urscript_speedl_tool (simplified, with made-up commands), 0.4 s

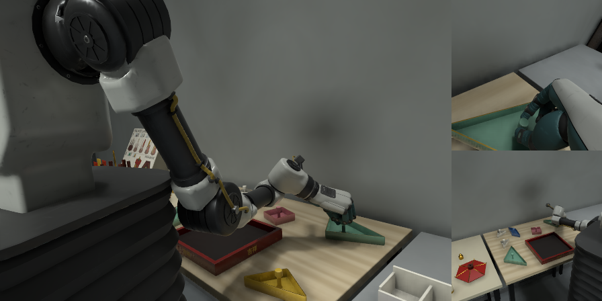R 299 366 796, 31 91 28, 89 -17 -41, 3, tips 15 33 124, 16 59 126, 6 44 72, -10 40 64, -21 39 58. Base. Camera 408, -2 17 99, 100 9 0

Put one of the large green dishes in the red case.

speedl(in_tool([0.012, 0.005, -0.028, 0.00, 0.00, 0.00]), a=5)
rq_move(255)
set_thumb([0.000, 0.002, -0.001])
set_index([0.000, -0.003, -0.001])
set_middle([0.000, 0.000, -0.007])
set_ring([0.000, 0.000, -0.007])
set_little([-0.001, 0.001, -0.006])
set_base([0.000, 0.000, 0.000])
